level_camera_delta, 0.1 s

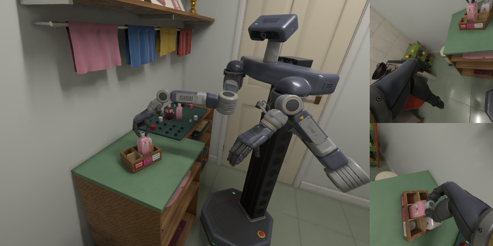R -203 490 828, -2 100 -1, -99 -2 -11, 15, tips 15 28 124, 23 59 126, 7 57 125, -10 43 56, -22 41 51. L 238 414 558, 0 100 0, 96 0 28, 96, tips 15 12 123, 21 -106 124, 4 -106 125, -13 -107 122, -28 -104 102. Base. Camera 678, 2 45 89, 100 -4 0

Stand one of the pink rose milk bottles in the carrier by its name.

R501518498500500500485t501518495i498490497m499492496r500500500l500500500 L500500500 B500500500
